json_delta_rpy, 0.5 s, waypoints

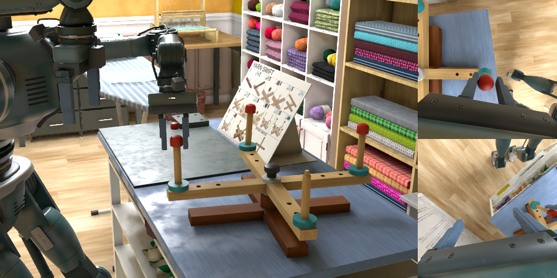R 353 -326 360, 0 0 -100, 0 100 0, 110. L 465 -72 206, 10 -32 -94, -98 -17 -5, 38. Base. Camera 744 -1241 634, -16 93 -33, 99 17 0

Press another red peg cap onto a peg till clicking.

{"right": {"position": {"x": 0.1, "y": 0.0, "z": -0.1}}, "left": {"position": {"x": 5.3, "y": 1.0, "z": 42.7}, "rotation": {"roll": -0.6, "pitch": 1.9, "yaw": 0.1}}, "base": {"forward": 0.0, "left": 0.1, "turn_left": 0.0}}
